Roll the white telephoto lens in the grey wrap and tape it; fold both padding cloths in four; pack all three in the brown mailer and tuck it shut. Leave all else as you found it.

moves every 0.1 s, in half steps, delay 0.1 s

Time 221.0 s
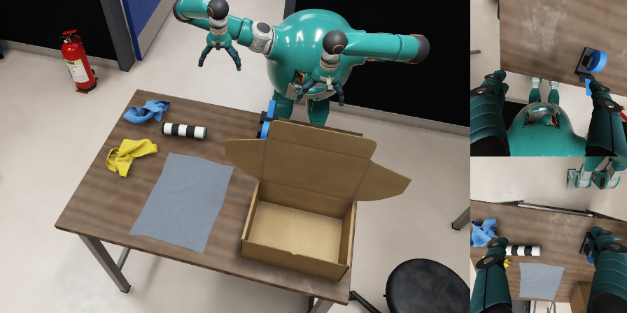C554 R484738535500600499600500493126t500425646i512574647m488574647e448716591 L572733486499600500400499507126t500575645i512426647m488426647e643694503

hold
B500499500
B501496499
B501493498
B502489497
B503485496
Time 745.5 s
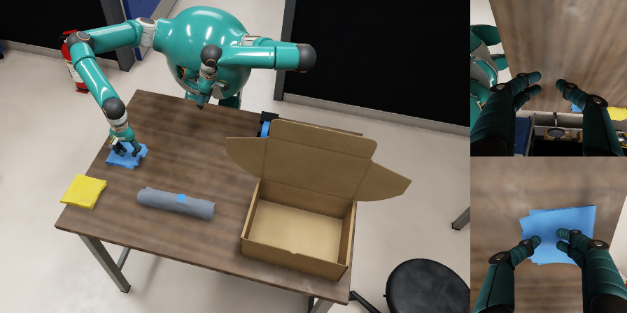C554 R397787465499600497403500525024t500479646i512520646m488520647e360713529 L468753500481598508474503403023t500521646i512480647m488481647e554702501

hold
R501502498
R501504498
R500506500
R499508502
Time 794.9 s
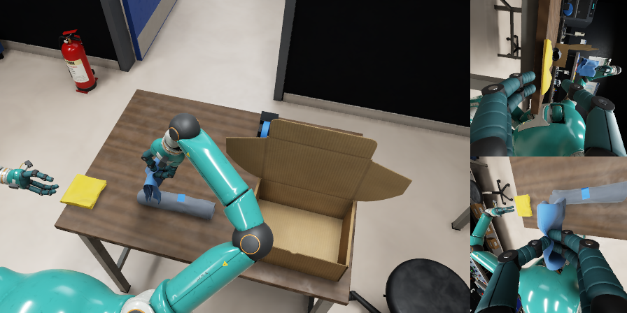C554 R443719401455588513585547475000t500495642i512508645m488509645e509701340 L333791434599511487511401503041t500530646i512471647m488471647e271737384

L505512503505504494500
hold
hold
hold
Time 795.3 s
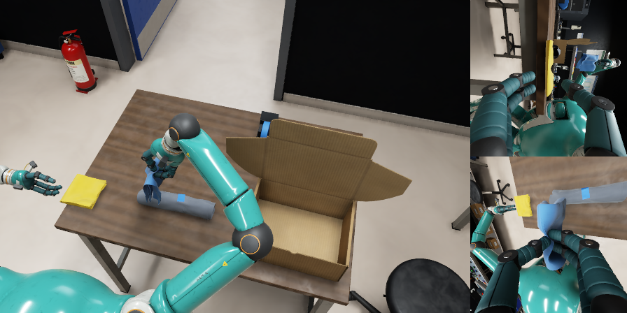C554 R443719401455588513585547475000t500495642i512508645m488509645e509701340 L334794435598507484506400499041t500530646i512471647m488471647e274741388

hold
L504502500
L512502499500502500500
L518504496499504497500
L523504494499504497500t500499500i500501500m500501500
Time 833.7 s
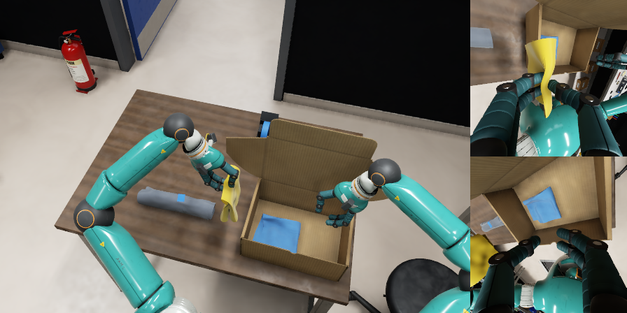C554 R564735376459591505574536442025t500478646i512521647m488521647e631699315 L495719389551585489584448482000t500506642i512489646m488489646e414707358

R537458481488520510500 L528500499499500497500
R534462482488522510500e520508479 L530502499498500495500
R536466483488524510500e520510479 L533504497498500495500
R535468484488524510500e516506477 L534504495498500495500
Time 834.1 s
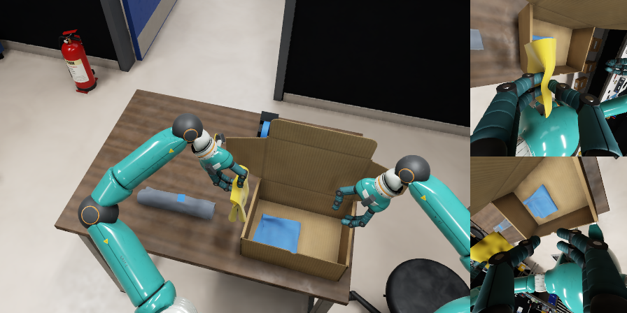C554 R573725371454589504561535429025t500478646i512521647m488521647e635700309 L501719389553584488582446482000t500506642i512489646m488489646e416706359

R532468482488524510500 L539506495498500495500
R531470484488524510500 L540506496500502496500
R531472484486524511500 L543508495500500496500
R531474484486524511500 L546508494499500493500
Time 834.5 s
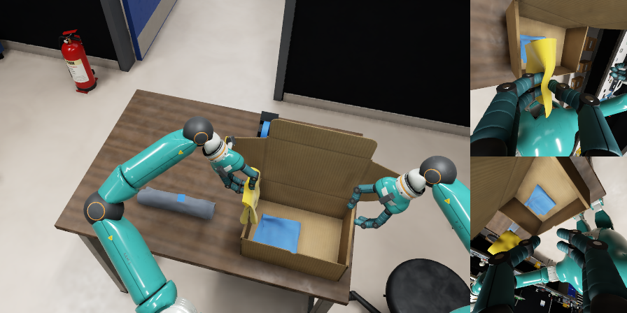C554 R579719368449586505546533418025t500478646i512521647m488521647e638701303 L509720388555582487580443482000t500506642i512489646m488489646e420706362

R531476484488522510500 L547510492
R531476484488522510500e514512482 L548512493498500495500
R531476484488524510500e515514483 L550512494498500495500
R530478486487524511500 L551514493498502495500
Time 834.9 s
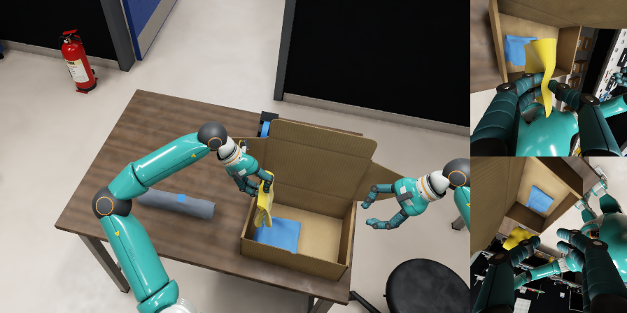C554 R586713364442581507526526407025t500478646i512521647m488521647e641702299 L520722386559580486578440482000t500506642i512489646m488489646e424706365

R530478486487524511500 L551514493498500495500
R530478486486524509500 L551516493498500495500
R531476484488524510500 L553518493499500493500
R532478482488522510500 L554522492498500490500e521504511
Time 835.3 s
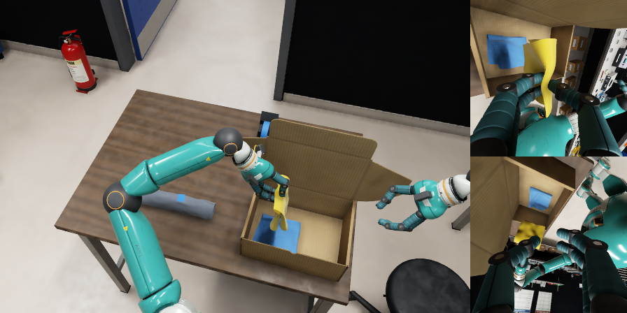C554 R593708361438577510507518402025t500478646i512521647m488521647e644704295 L531725385561577485575437482000t500506642i512489646m488489646e430706368

R536478483489520508500 L556532491497502487500e519508512
R538476483489520508500 L559542490497502485500
R538476483489520508500 L561552491496502482500
R534480486489520508500 L561560491496500482500
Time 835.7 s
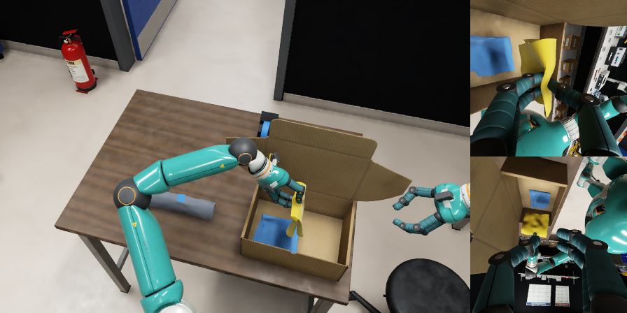C554 R599703358435574514492511401025t500478646i512521647m488521647e645705290 L542731383567573483571431483000t500506642i512489646m488490646e435708372

R526482489491520509500 L557564489497500485500
R515488492492518507500 L549564492497502485500
R507494495493512505500 L539562493497502485500
R503500499 L530558495497502487500
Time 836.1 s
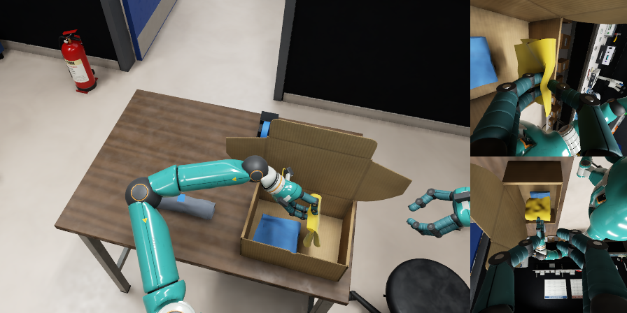C554 R606699355432571518477503403025t500478646i512521647m488521647e646706287 L555743381574564481562423484000t500506642i512489646m488490646e440716377

L521552495498502490500
L515544497497500492500e509524509
L511536497498500495500
L508526497497500496500
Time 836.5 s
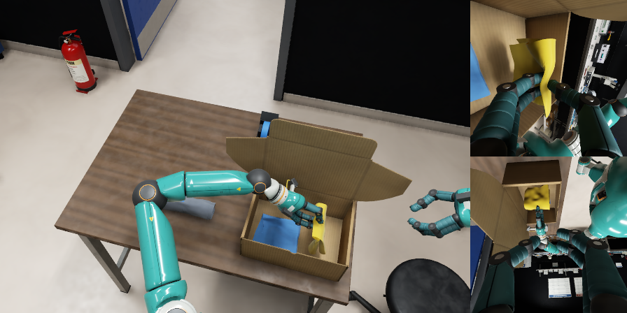C554 R607699355432571519473500404025t500478646i512521647m488521647e647706287 L562756380580556478554417485000t500506642i512489646m488490646e442723380

L505516498
L502506501
L500502500
hold
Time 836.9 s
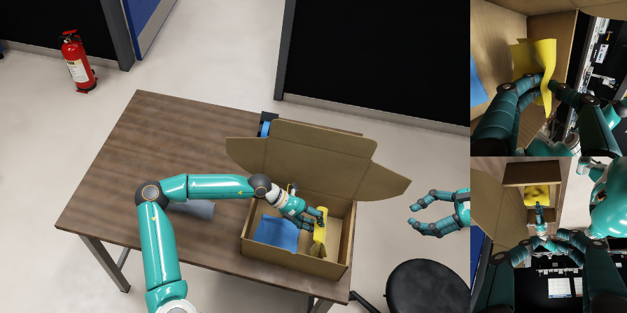C554 R607699355432571519473500404025t500478646i512521647m488521647e647706287 L563760380581555478553416486000t500506642i512489646m488490646e442725381

hold
hold
hold
hold
L505502498
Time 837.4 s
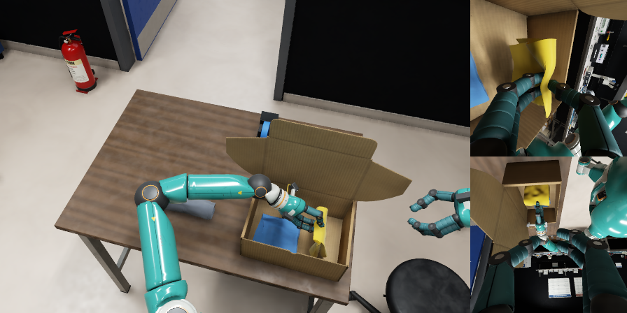C554 R607699355432571519473500404025t500478646i512521647m488521647e647706287 L563760380581555478553416486000t500506642i512489646m488490646e442725381

L513508496
L523514494
L529516492
L531518491
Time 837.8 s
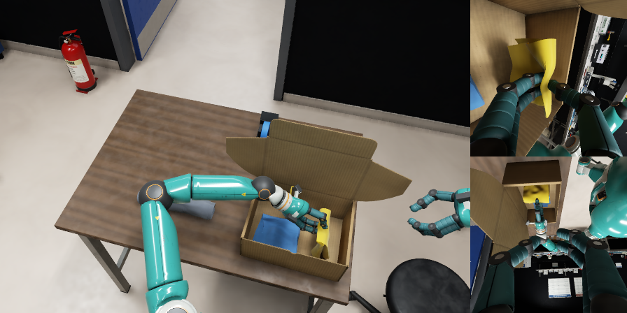C554 R607699355432571519473500404025t500478646i512521647m488521647e646706287 L566762379581555478553416486000t500506642i512489646m488490646e445726382

L529516492
L524514492
L516510495501500498500
L508506497
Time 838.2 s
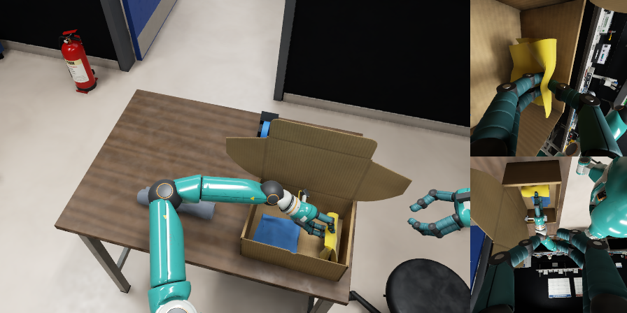C554 R607699355432571519473500404025t500478646i512521647m488521647e646706287 L573766377581555478553416486000t500506642i512489646m488490646e451727383

hold
hold
hold
hold
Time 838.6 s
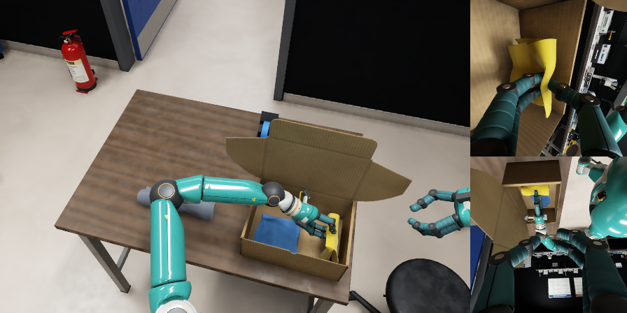C554 R607699355432571519473500404025t500478646i512521647m488521647e646706287 L573766377581554478552416486000t500506642i512489646m488490646e452727383

hold
hold
hold
hold
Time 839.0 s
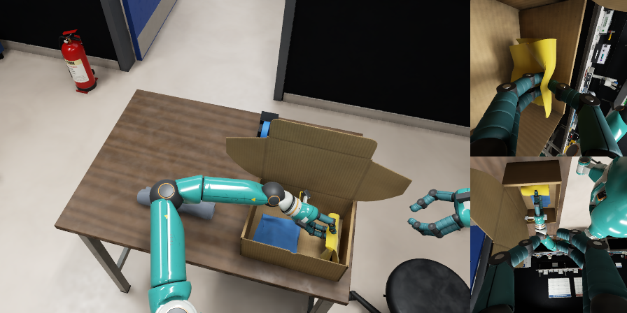C554 R607699355432571519473500404025t500478646i512521647m488521647e647706287 L573766377581554478552416486000t500506642i512489646m488490646e452727383

hold
L495502502
L489504503
L482506504
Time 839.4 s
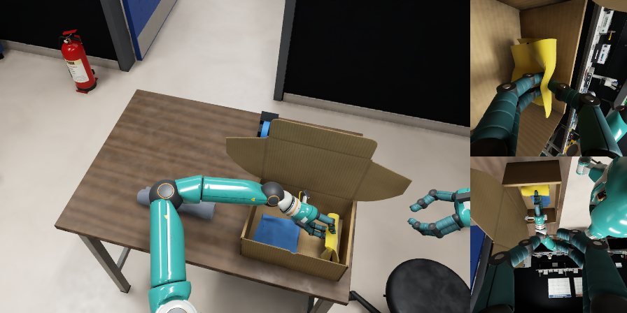C554 R607699355432571519473500404025t500478646i512521647m488521647e647706287 L572766377581554478552416486000t500506642i512489646m488490646e451727383

L477508506
L470512509
L466518509501502503500
L461524511501502507500
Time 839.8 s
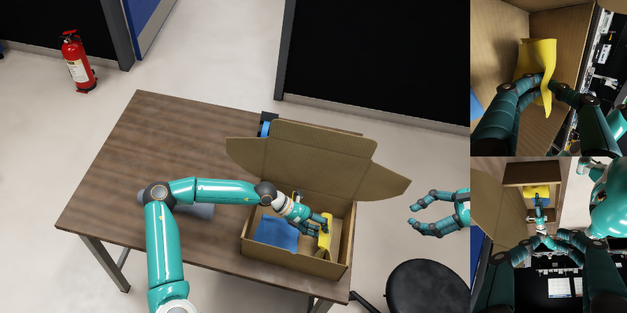C554 R607699355432571519473500404025t500478646i512521647m488521647e647706287 L567769379581554478552416486000t500506642i512489646m488490646e447729383

L461528511502500510500
L463530510504500513500e481486493
L469530509505500516500
R500500500 L473528509506500519500
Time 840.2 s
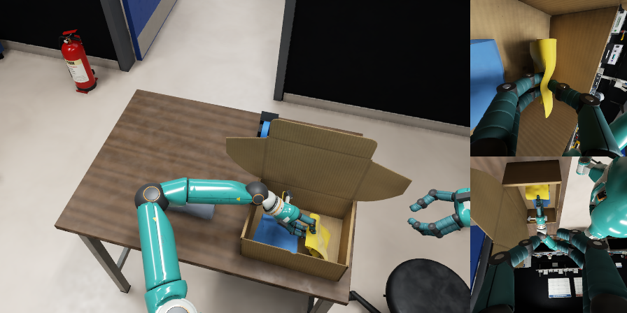C554 R607699355432571519473500404025t500478646i512521647m488521647e647706287 L560774381577560478558420484000t500506642i512489646m488490646e442729381

L474528507505500521500
L476520508505500521500
L478518507506500519500
L481514506504500518500
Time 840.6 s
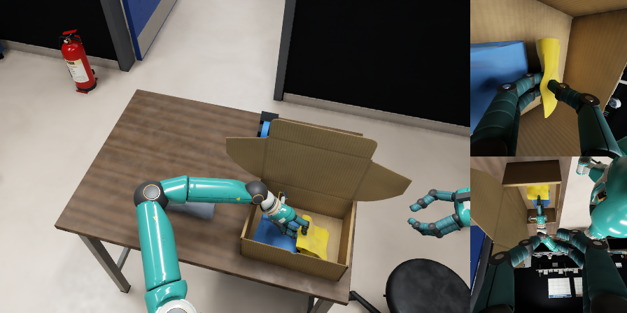C554 R607699355432571519473500404025t500478646i512521647m488521647e647705287 L553780383566573481570431481000t500506642i512489646m488489646e442725381

L485510503505500516500
L487508503504500513500
L490504502503500511500
L492504503503500508500
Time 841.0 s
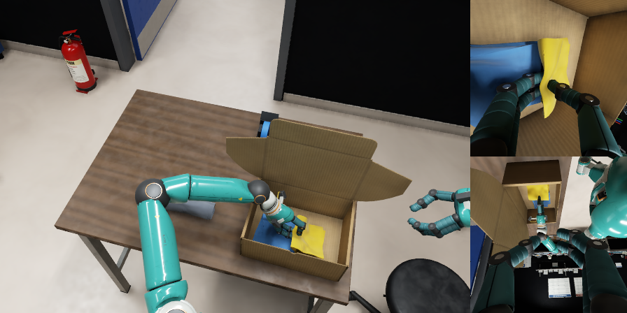C554 R607699355432571519473500404025t500478646i512521647m488521647e647705287 L550783384558580484577440479000t500506642i512489646m488489646e443722380

L495502502502500505500
hold
hold
hold
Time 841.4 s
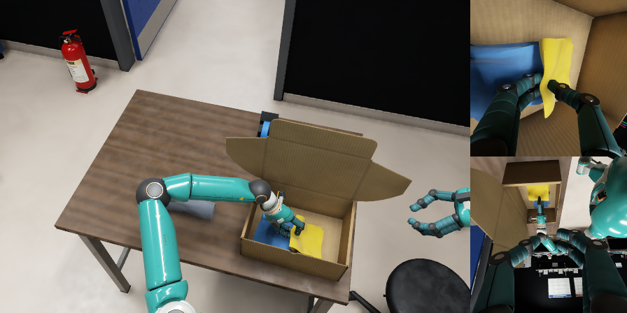C554 R607699355432571519473500404025t500478646i512521647m488521647e647705287 L549783384555582485579443478000t500506642i512489646m488489646e444720380

hold
hold
L496504503502500505500
L492506503502500510500
L489508503503500511500
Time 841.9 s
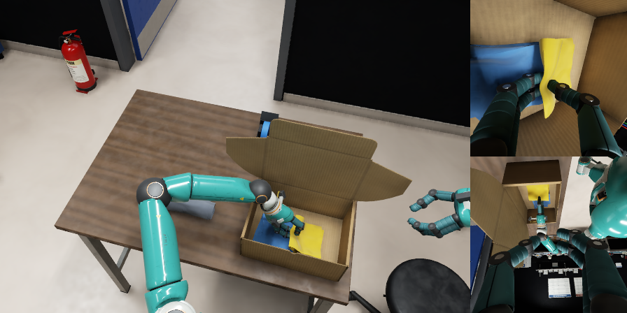C554 R607699355432571519473500404025t500478646i512521647m488521647e647705287 L548784384553583485580445478000t500506642i512489646m488489646e445720380

L492508503503500511500
L495506502
L499502502501500503500
hold
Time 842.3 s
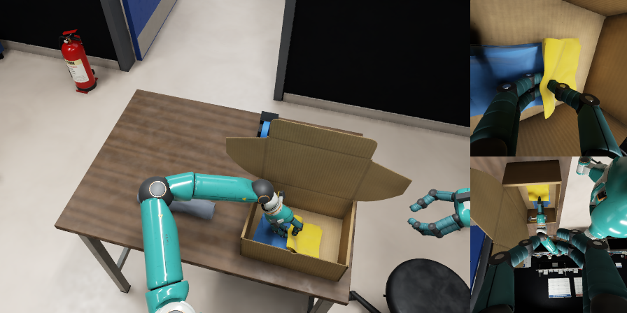C554 R607699355432571519473500404025t500478646i512521647m488521647e647705287 L546785385548586486583450477000t500506642i512489646m488489646e446718380

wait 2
Lt500489494i500512494m500512494
Lt500503500i500501498m500500498
Lt500513503i500492500m500492500
Lt500515504i500491501m500491501
Lt500514504i500491502m500491502
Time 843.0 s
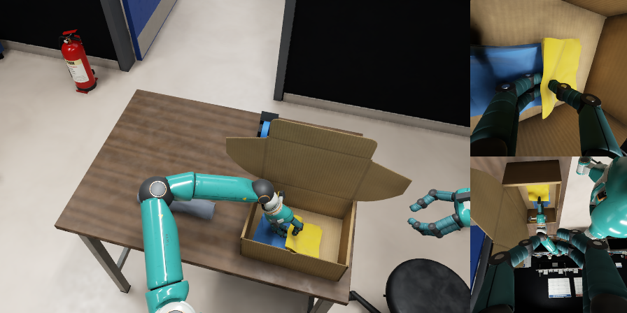C554 R607699355432571519473500404025t500478646i512521647m488521647e647705287 L546785385548587487584450477004t500509643i512488645m488488645e447718380

Lt500506501i500496501m500496501
Lt500501500
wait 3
L493494501501500503500
L487490503502500505500
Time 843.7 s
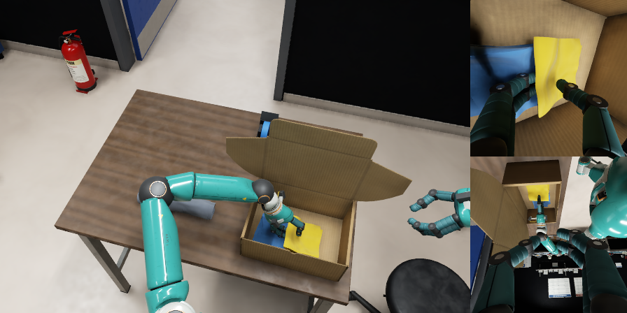C554 R607699355432571519473500404025t500478646i512521647m488521647e647705287 L546785385548587487584450477023t500521646i512481647m488480647e447718380

L485484503503500508500
L487478503503500513500
L496474503504500513500e520470492
L505474498504500513500
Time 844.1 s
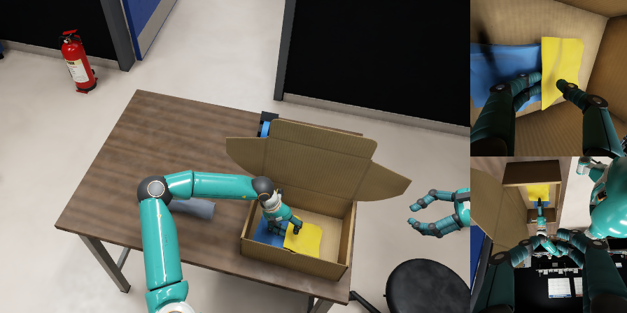C554 R607699355432571519473500404025t500478646i512521647m488521647e647705287 L544783385544589488586455476023t500521646i512481647m488480647e446715379

L513472496504500513500
L521472495504500513500
L521478495503500513500
L519482494503500508500
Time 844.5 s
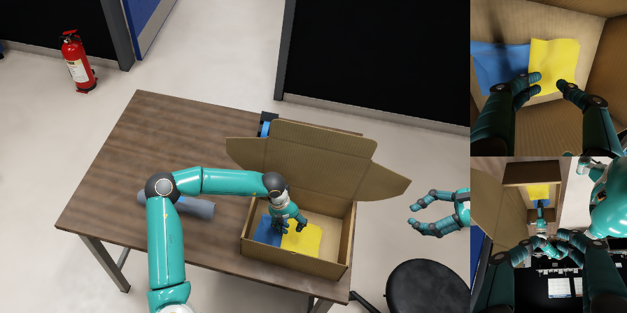C554 R607699355432571519473500404025t500478646i512521647m488521647e646706287 L546776385533594491590465475023t500521646i512481647m488481647e453709378

L513490497
hold
hold
hold
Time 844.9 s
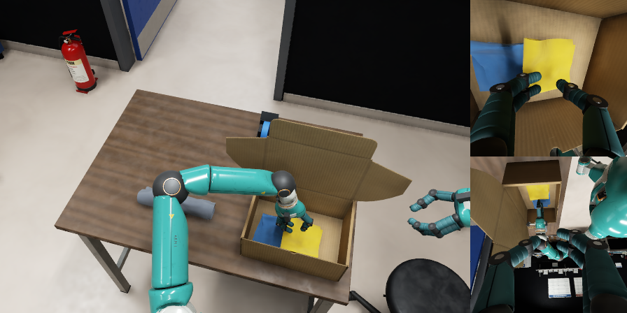C554 R607699355432571519473500404025t500478646i512521647m488521647e646706287 L548774384530595492592469475023t500521646i512481647m488481647e458707377

L508504497498500499500t500499500i500501500m500501500
L519508494497500496500
L530516491497500492500t500495498i500503499m500503499
L533522488498500490500t500498500i500502500m500502500
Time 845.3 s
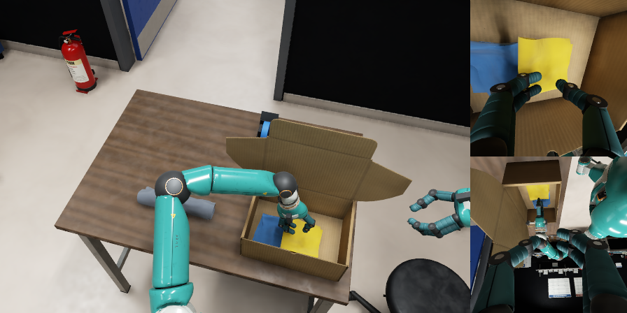C554 R607699355432571519473500404025t500478646i512521647m488521647e646706287 L551775383532594491591467475022t500520646i512481647m488481647e459708378

L531526487497500489500t500494498i500504499m500504499
L528528490497500487500t500499500i500502500m500502500
L524534492497500487500t500495499i500504499m500504499
L520536492497500489500t500501501i500501500m500501500e505518507
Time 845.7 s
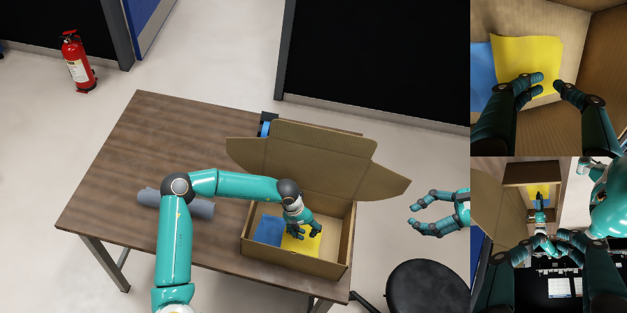C554 R607699355432571519473500404025t500478646i512521647m488521647e646706287 L558781381540591489588459476014t500516644i512484646m488484646e462712379

L513532493496500491500t500498500i500502500m500502500
L507524495497500492500t500502501i500499501m500499501
L503512499
L502504501
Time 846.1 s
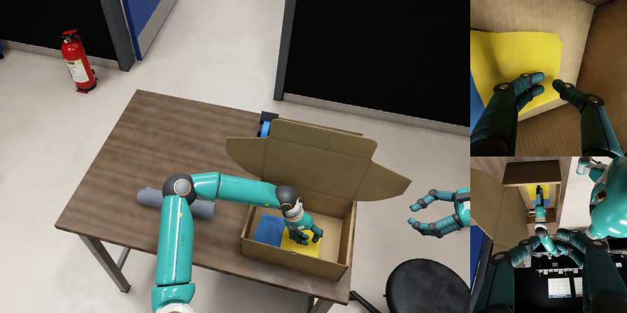C554 R607699355432571519473500404025t500478646i512521647m488521647e647706287 L561787380545588487585453477012t500515645i512485646m488485646e462716381

hold
L500500500
hold
L500504500
L500510500
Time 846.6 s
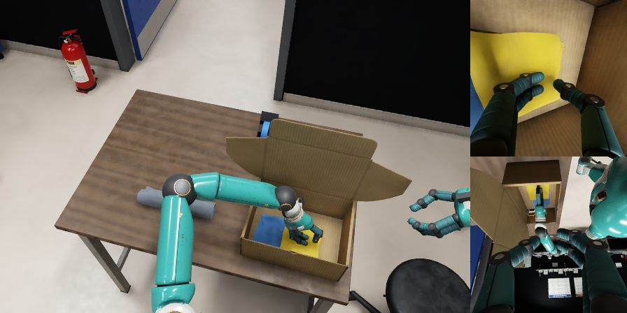C554 R607699355432571519473500404025t500478646i512521647m488521647e647706287 L561787380545588487585453477014t500516645i512485647m488485647e462717381

L500512500
L500512500
L500510500
L500508500
